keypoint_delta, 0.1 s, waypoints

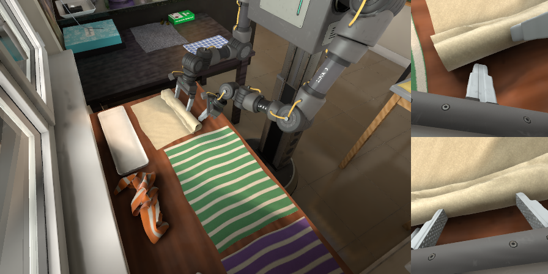R -123 755 883, -28 94 -18, -54 0 84, 110. L -29 782 793, -61 79 0, 0 0 100, 0. Camera 1606, -1 76 65, 100 1 0

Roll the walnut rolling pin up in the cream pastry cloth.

R485497491498498498498498498 L490500494500500504500500495
